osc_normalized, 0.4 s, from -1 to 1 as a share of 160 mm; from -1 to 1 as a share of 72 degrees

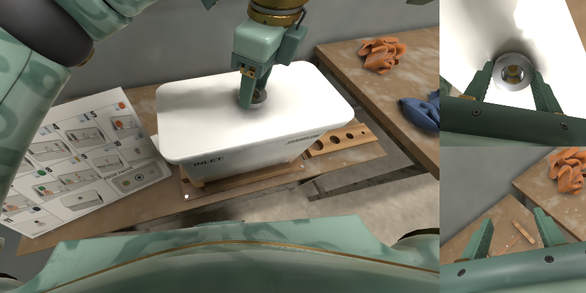R 617 -453 372, 76 -31 -57, -37 -93 1, 60. L 405 -90 300, 0 0 -100, 77 -63 0, 54. Base. Camera 183 -6 504, 47 -4 -88, -8 -100 0

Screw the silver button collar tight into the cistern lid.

[0.000, 0.000, 0.000, 0.000, 0.000, 0.000, -0.09, 0.003, 0.000, -0.002, -0.001, 0.001, -0.621, 0.19, 0.000, 0.000, 0.000]
